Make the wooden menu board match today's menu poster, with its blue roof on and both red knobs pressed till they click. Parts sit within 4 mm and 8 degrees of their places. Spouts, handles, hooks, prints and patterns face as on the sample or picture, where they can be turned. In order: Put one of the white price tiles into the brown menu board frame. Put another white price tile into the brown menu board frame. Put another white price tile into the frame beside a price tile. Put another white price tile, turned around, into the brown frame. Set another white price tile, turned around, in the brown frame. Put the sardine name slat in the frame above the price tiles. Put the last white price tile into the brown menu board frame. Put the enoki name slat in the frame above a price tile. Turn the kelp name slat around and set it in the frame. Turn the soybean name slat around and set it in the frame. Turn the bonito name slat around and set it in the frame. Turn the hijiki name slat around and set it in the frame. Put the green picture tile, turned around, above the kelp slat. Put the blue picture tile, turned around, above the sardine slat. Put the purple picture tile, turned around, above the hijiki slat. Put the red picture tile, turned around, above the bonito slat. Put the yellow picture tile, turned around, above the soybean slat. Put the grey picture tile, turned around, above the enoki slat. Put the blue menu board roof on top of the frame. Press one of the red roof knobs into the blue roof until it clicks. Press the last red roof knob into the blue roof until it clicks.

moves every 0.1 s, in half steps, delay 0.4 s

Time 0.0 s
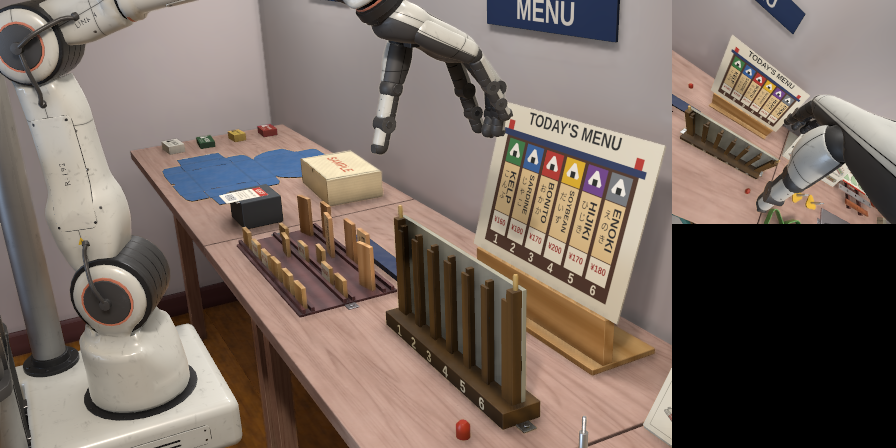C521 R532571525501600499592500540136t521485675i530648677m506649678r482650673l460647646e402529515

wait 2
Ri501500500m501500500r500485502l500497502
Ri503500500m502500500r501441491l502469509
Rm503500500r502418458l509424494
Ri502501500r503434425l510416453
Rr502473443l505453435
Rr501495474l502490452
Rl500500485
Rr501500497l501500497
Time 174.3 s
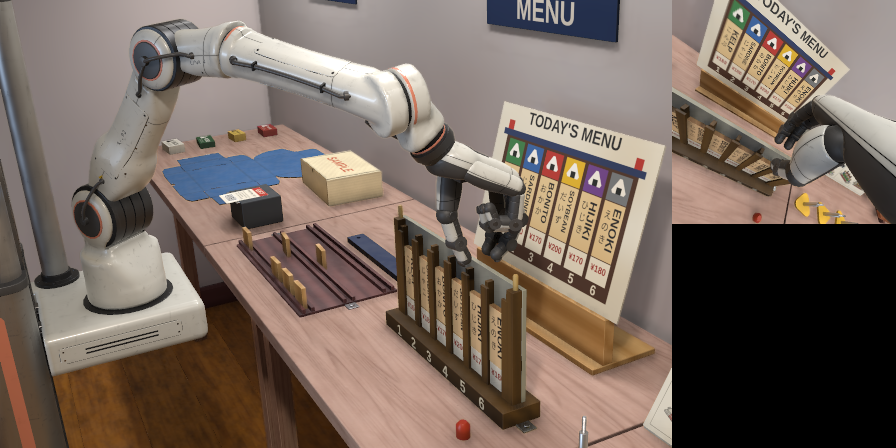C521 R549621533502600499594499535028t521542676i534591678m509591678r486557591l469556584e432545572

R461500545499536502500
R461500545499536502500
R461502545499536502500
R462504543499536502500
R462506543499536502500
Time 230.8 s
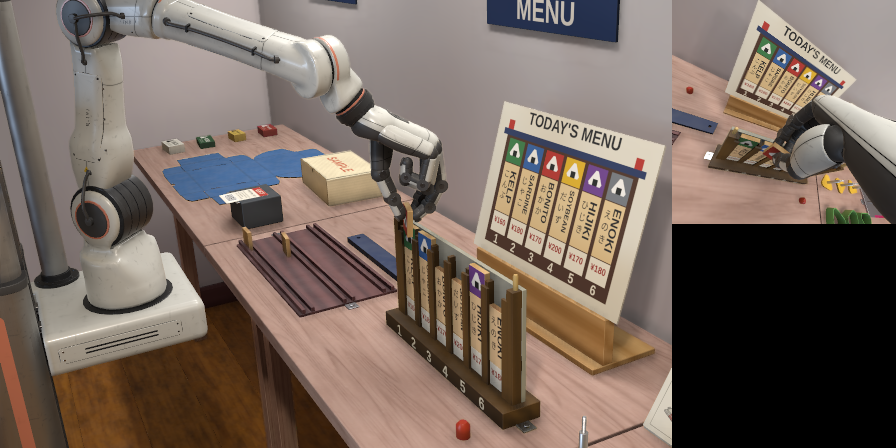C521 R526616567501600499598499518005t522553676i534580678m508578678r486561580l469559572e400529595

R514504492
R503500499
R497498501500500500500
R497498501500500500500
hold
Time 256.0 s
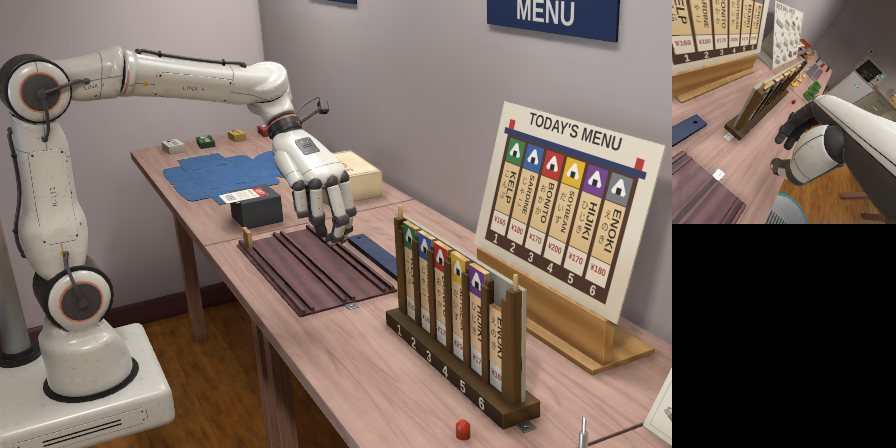C521 R489634598502600498554498416027t521542677i533591678m509591678r486557594l469555584e379554569

R460518581504538505500
R460518581503538504500
R460518581503538504500
R460518581504540505500
R460518581504540505500
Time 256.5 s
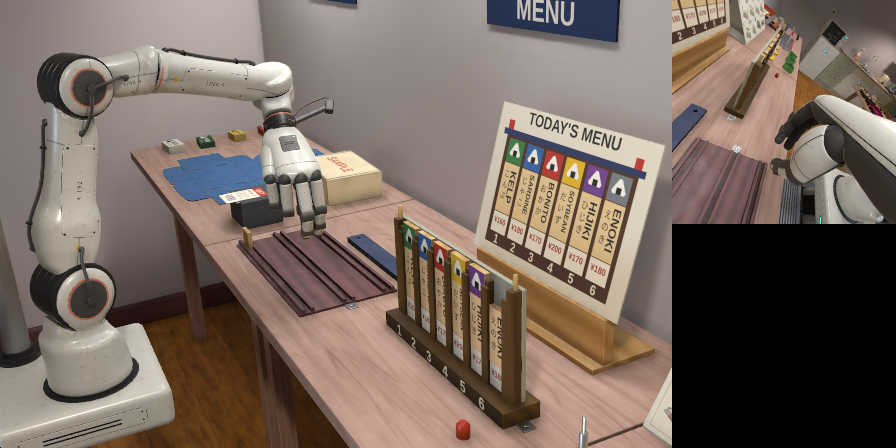C521 R478639620502600499522498402027t521542677i533591678m509591678r486557594l469555584e391556582

R459518582503538504500
R460516581503538504500
R460516581505538503500
R460518581505538503500
R460518581505538503500
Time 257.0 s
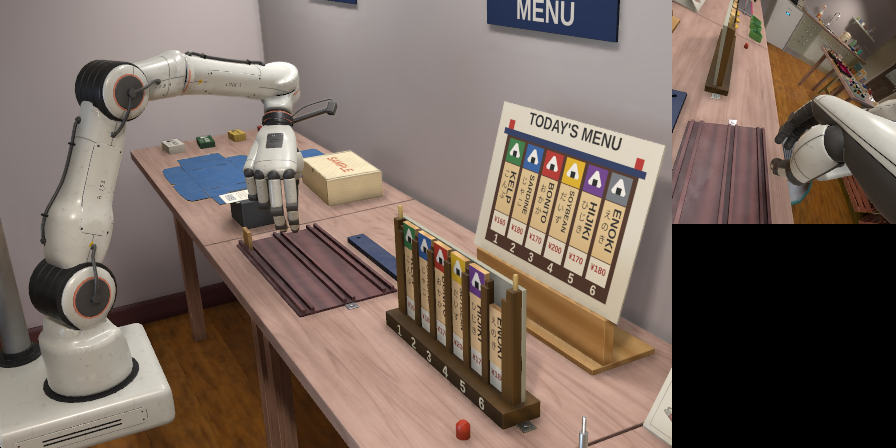C521 R467643642501600499486499401027t521542677i533591678m509591678r486557594l469555584e401563597

R460516583505538503500
R460514581506538501500
R460516581507538499500
R459514582510538499500
R459514582509540500500
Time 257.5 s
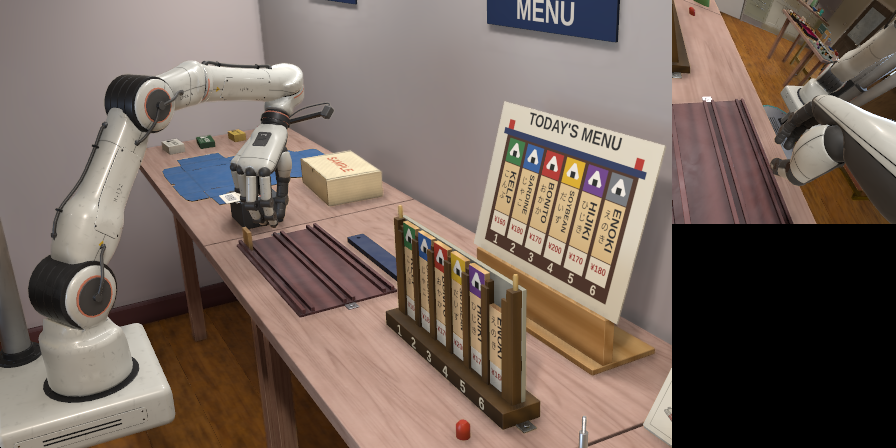C521 R457648663501600499452500412027t521542677i533591678m509591678r486557594l469555584e407572612

R459514582506540501500
R463514578504536505500
R467512575503534506500
R474508563503528506500
R480506548504520505500
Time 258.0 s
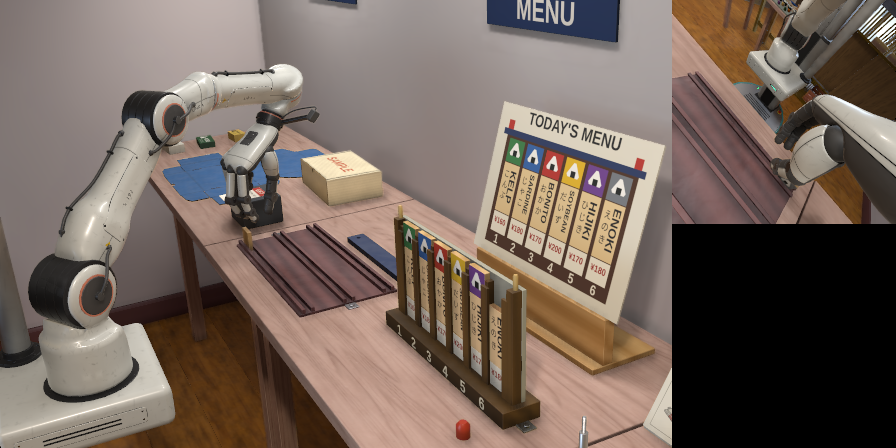C521 R446653685504600501425503435027t521542677i533591678m509591678r486557594l469555584e410582623

R490502526505512503500
R497498510
hold
hold
hold
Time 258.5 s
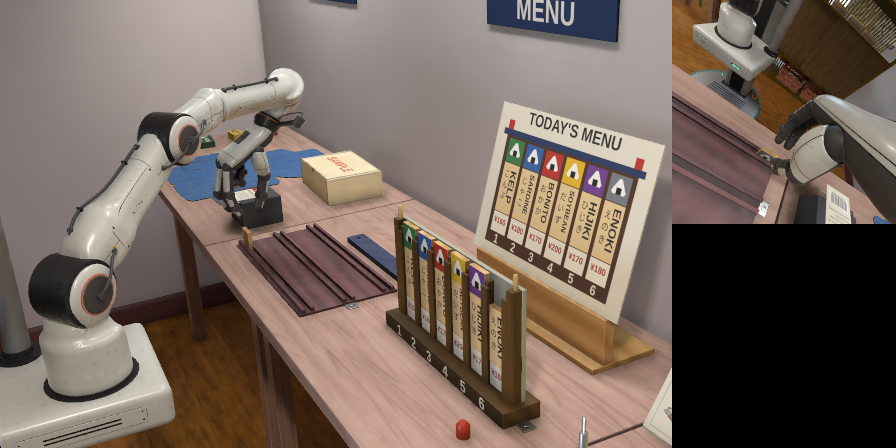C521 R437656703502600498409501458027t521542677i533591678m509591678r486557594l469555584e413595632

hold
hold
R502498497
hold
hold
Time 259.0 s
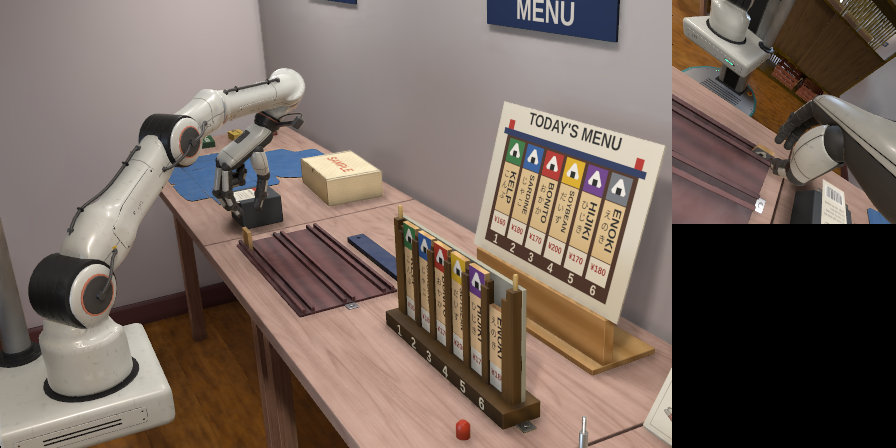C521 R437657704501600500408501460027t521542677i533591678m509591678r486557594l469555584e413595632

hold
R495510488t500501500i500499500
R490522481t500506499i500497499m500498499r500500498l501501499
R489530478t500502500i500497500m500498500r500501500l501500500
R491532479t500503499i500498500r500500499
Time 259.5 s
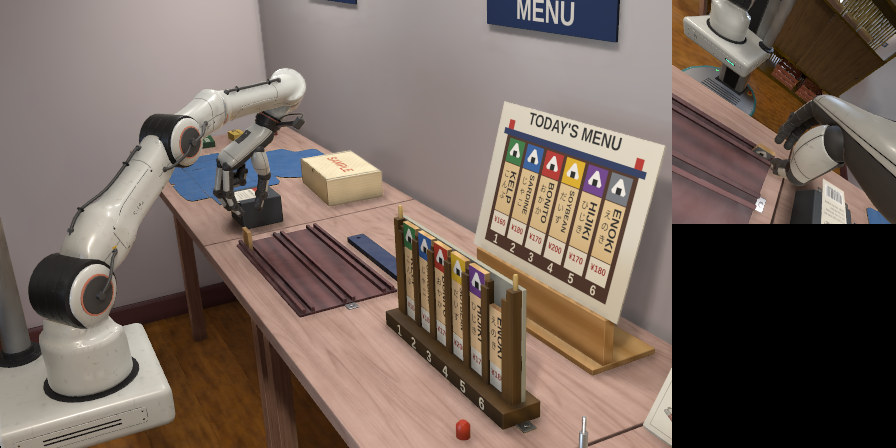C521 R437657704501600501408501460027t521542677i533591678m509591678r486557594l469555584e413595632

R494532483t501508498i499496499m500496499r500501497l500500497
R496530491t500499500i501500500m500499500r500500501l500500501
R497526496i500501500r500500502
R499524497t499497502i500499501m500499501l500500502
R499516497t500502500i500496500m500496500
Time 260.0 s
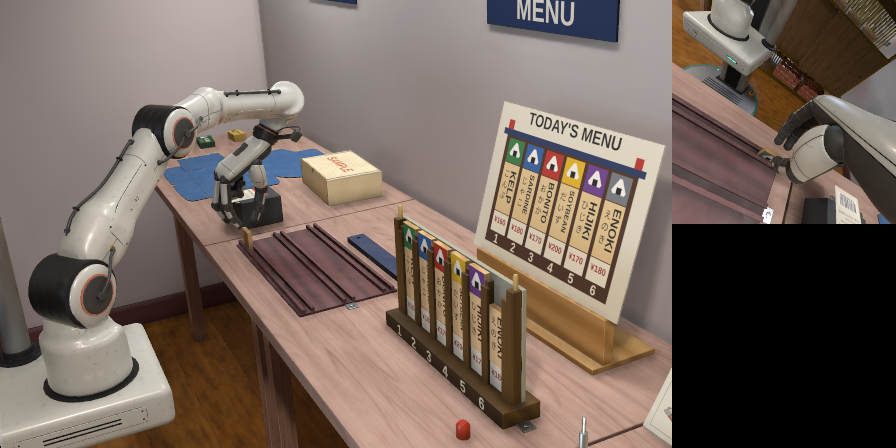C521 R435664700501600500408501460020t522547676i533588678m509589678r486557593l470555584e412590629

R499506497t500505500i500495500m500495500
R499500497t500505500i500494500m500495500
Rt500504500i500495500m500496500
Rt500504500i500494500m500495500
Rt500499500i500499500m500495500
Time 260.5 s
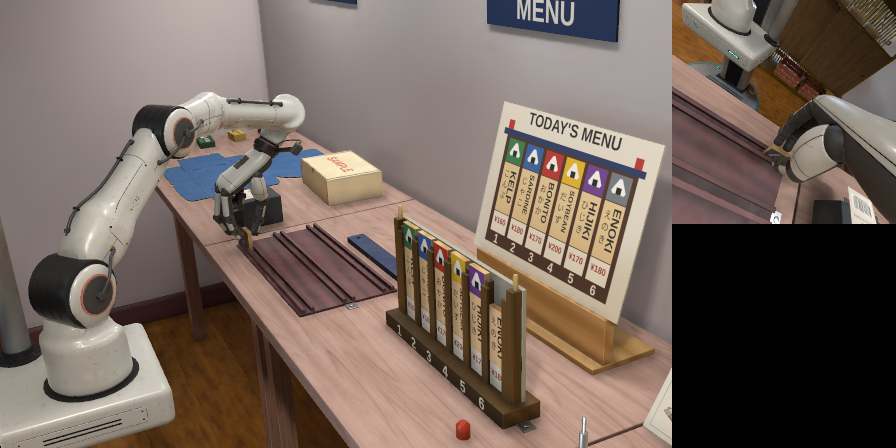C521 R435671700501600500408501460014t521548676i534583678m509584678r486557594l469555585e412590629

R499494497t500503499i500498499m500499499r500500499
R499476497t501510497i499496498m500498498r500500497l501501497
R502456492500498500500t501516495i498493497m500496497r500500496l501501496
R517442473500486500500t501516495m499494497r500500496l501501496
R533442450500474500500r500500496l501501496
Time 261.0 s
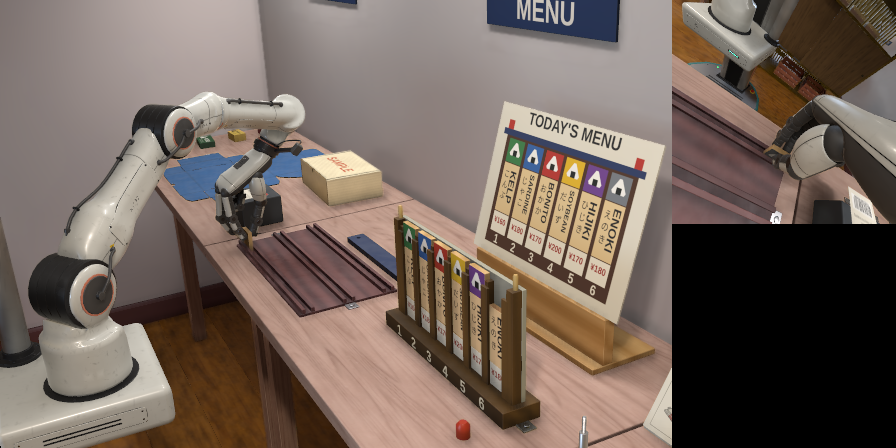C521 R435671700501600501408501460008t521550677i534579679m509578678r486557594l469555585e412590629

R541452436499468502500i499493498r500500496
R543460428497464501500t502514496r500501496l500501497
R546466425498462499500r500501496l500501497
R545466424498462499500
R543466423499464497500i498492497r500501496l500501497
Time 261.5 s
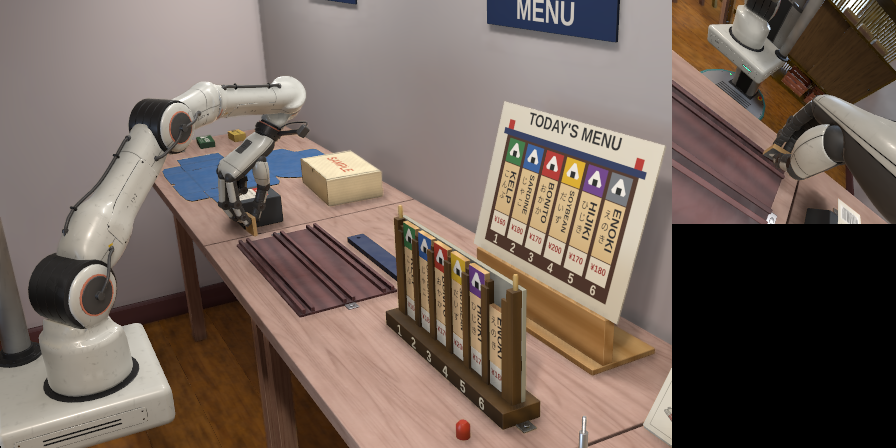C521 R440658693501600502414502448005t521553676i533579678m508579677r486557588l470557579e412586626

R546466422500464496500
R546466422500462496500r499501497l500501497
R545466424497462498500
R545464424493462501500r499502498
R546464425490462501500
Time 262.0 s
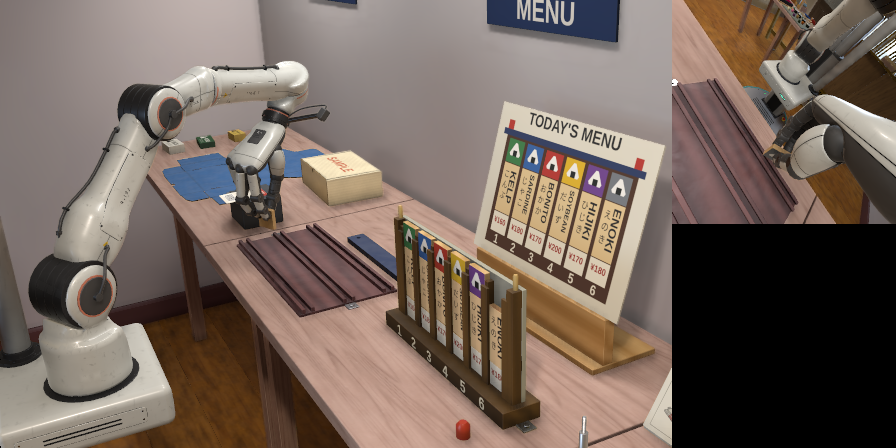C521 R453648673501600504437504422005t521553676i533578678m508579677r486559582l469559574e410577616

R548466426493462501500
R545466427494464499500
R547464423497462498500
R546464425497462498500
R547464423497462498500
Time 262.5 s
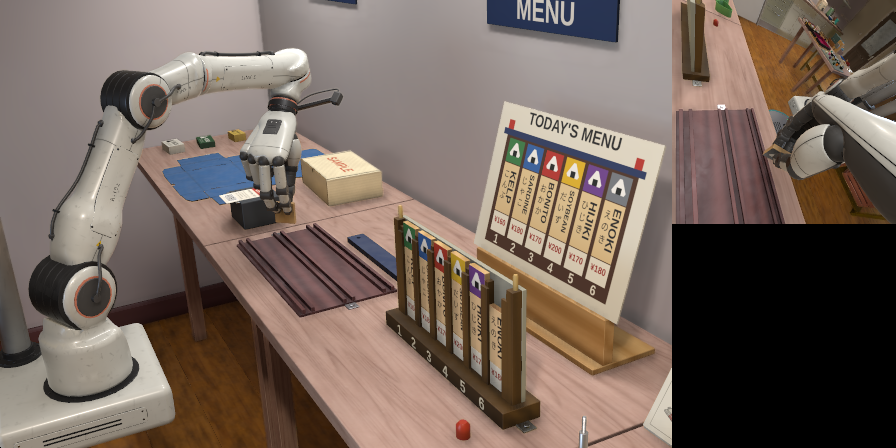C521 R466639654499600502468502405005t521553676i533578678m508579677r485560579l469560572e407569606

R546464425498462499500
R546464425498462499500
R547464423499462497500
R546466425499464497500
R546468425499464497500
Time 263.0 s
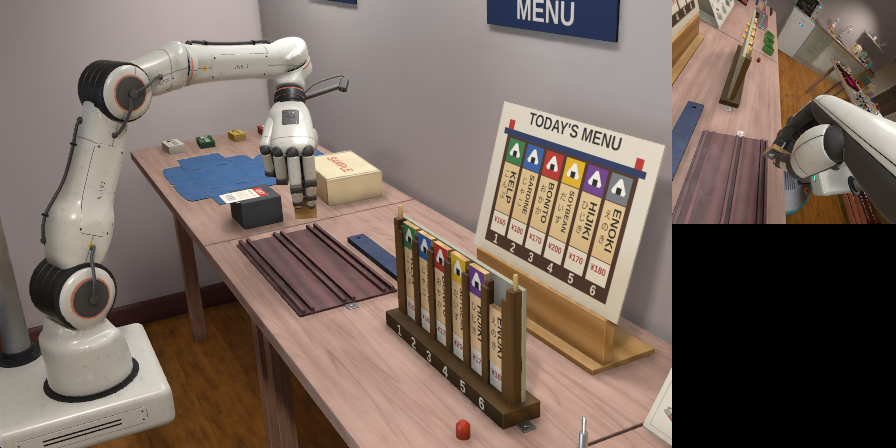C521 R479629634499600500503501400005t521553676i533578678m508579677r485560579l469560572e402562594

R548470426499462497500
R546474425499462497500
R547478423499462497500
R546480422499462497500
R547484421500462496500
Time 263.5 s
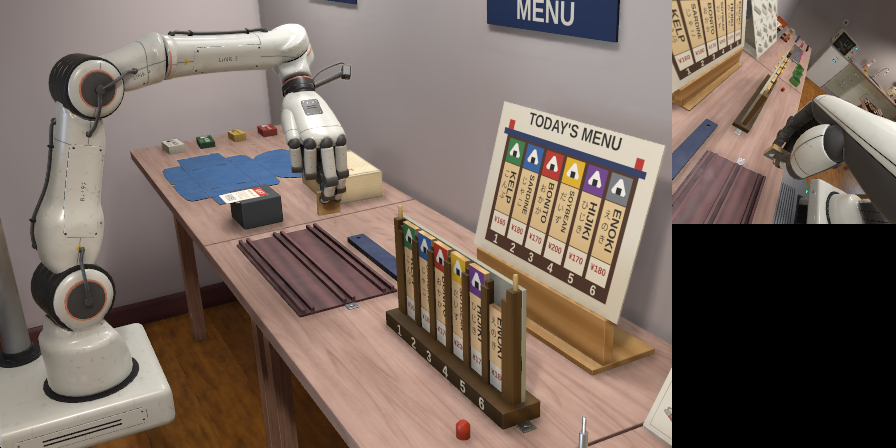C521 R493620612498600500540501408005t521553676i533578678m508579677r485560579l469560572e392556579

R547486421500462496500
R548490422500464496500
R548492422498464495500
R547496421498464495500
R547498421500462496500
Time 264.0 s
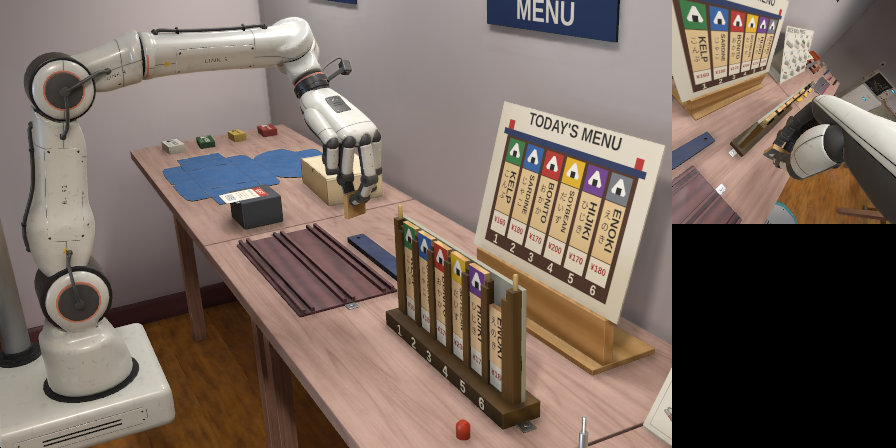C521 R504616594498600500567501426005t521553676i533578678m508579677r485560579l469559572e386554572

R548500419500462496500
R549500417500464496500
R549500417500464496500
R549500417500462496500
R549500417500464496500
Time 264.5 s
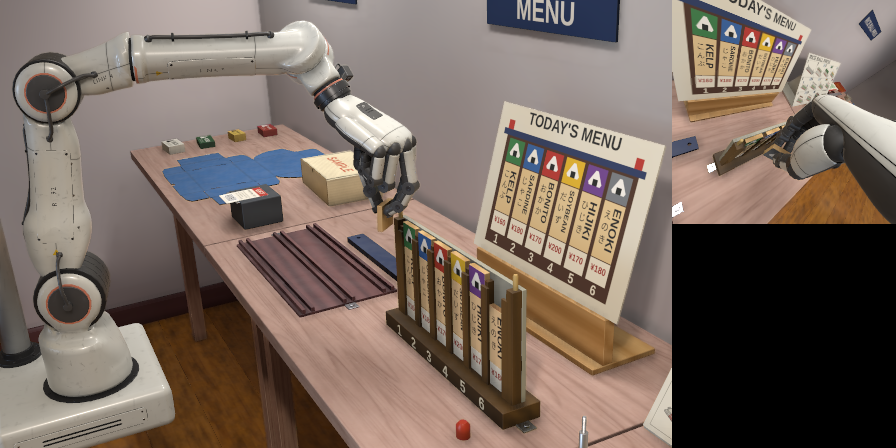C521 R517614573499600499589501454005t521553676i533578678m508579677r485560579l469559572e383554568

R549500417500464496500
R548500419500464496500
R548500419502464497500
R549500420502464497500
R550502418502464497500
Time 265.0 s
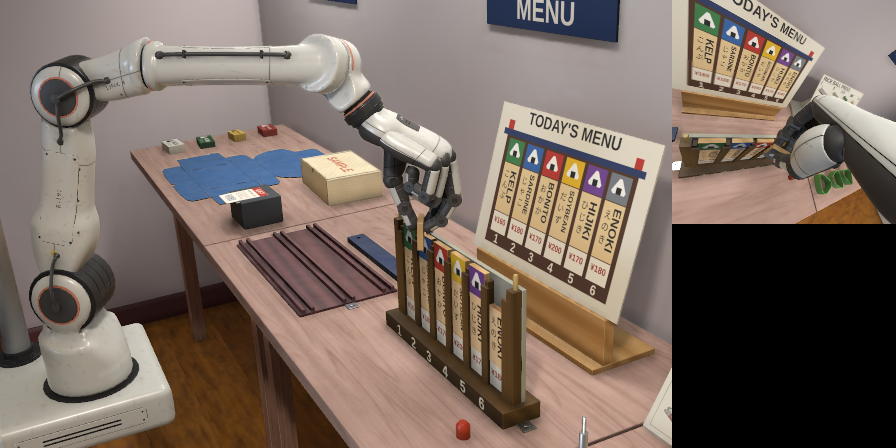C521 R530615551500600499599500487005t521553676i533578678m508579677r485560579l469559572e393555565

R551504425502464497500
R551506433501468498500
R548508451499476497500
R540510470501484498500
R521506487
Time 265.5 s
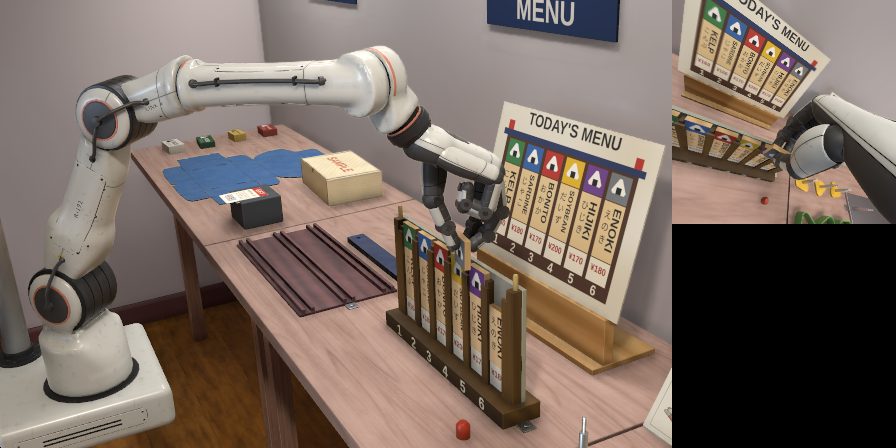C521 R544615529501600500598499522005t521553676i533578678m508579677r485560579l469559572e413563554

hold
R496496503499500497500
hold
hold
hold
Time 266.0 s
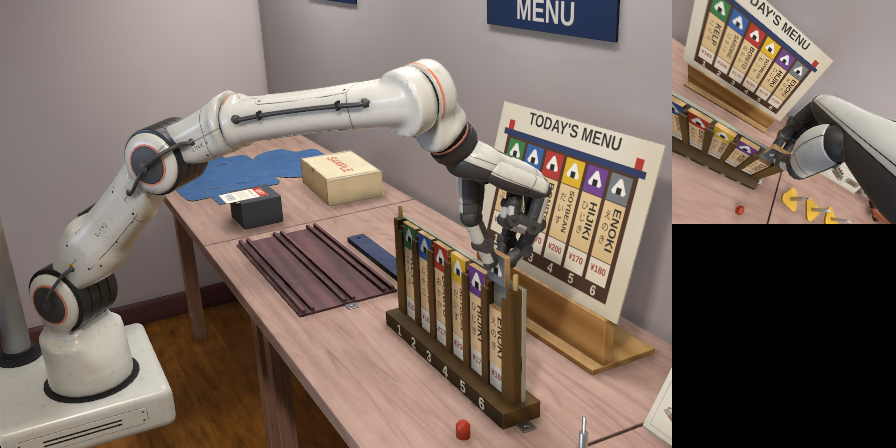C521 R554618519501600500592499538005t521553676i533578678m508579677r485560579l469559572e432578542

hold
R496496503
R495496504
hold
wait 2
R499500502501502503500
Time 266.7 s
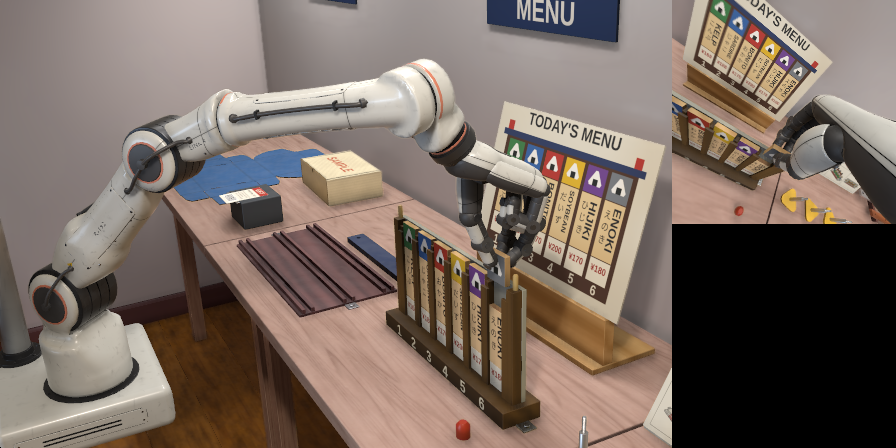C521 R554618519502600500592498538005t521553676i533578678m508579677r485560579l469559572e431577543

R502504501
R503506502
R501508503
R499512502
R497518501
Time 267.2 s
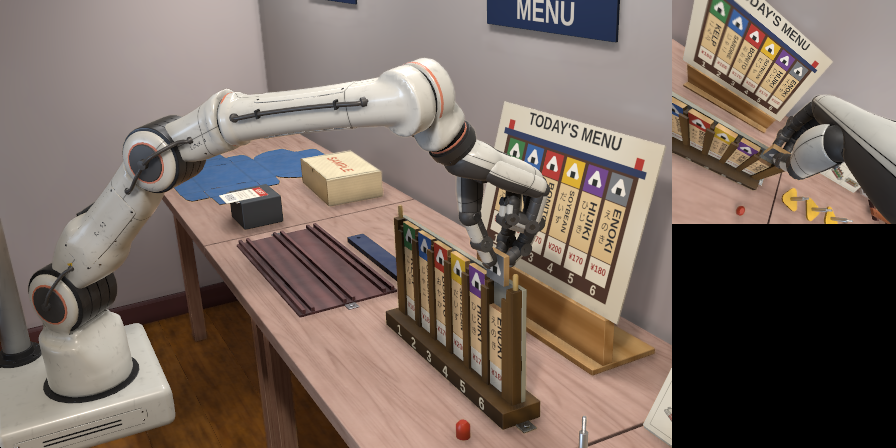C521 R554618520501600500593499537005t521553676i533578678m508579677r485560579l469559572e431577543

R497518501
R496512500
R496506500
R497500501
hold
